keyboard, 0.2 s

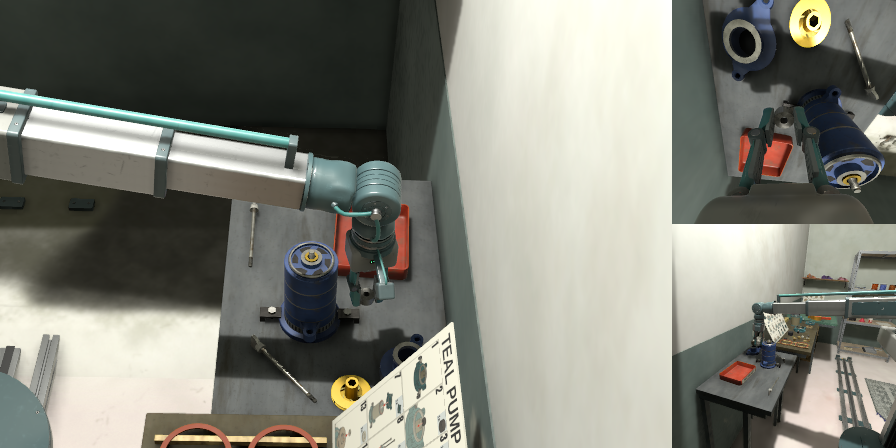R 96 1170 932, 0 100 0, -97 0 -23, 24. Base. Camera 1252, 3 73 68, 100 -4 0

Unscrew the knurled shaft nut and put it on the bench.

> d1 f30 s9 q19 x24
